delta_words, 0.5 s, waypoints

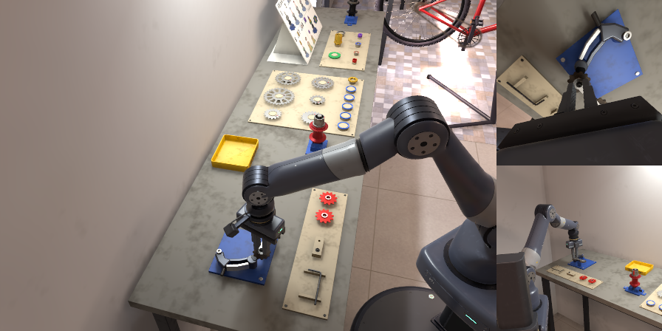R -4 852 626, 1 100 1, -82 0 57, 16. Base. Camera 929, -3 67 74, 100 4 0

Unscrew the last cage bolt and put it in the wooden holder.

R right 0 cw 43 close 16 B500500500
